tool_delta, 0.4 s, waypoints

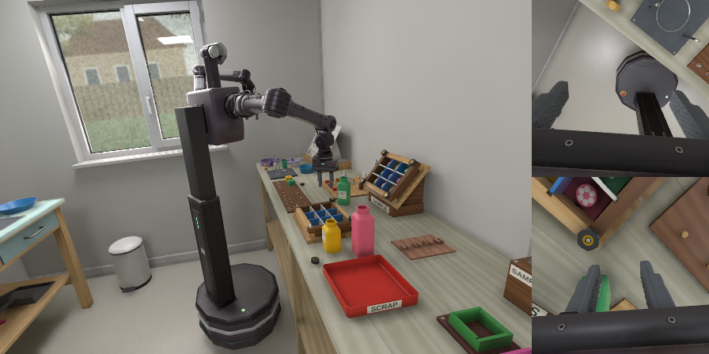R 236 428 1172, -1 100 0, -84 0 54, 42. L -113 146 1876, 0 100 0, 62 0 -78, 110. Base. Camera 552, -3 30 95, 99 10 0

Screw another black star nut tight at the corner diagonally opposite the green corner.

R430565500500500426500 L500500500500500500500 B500500500
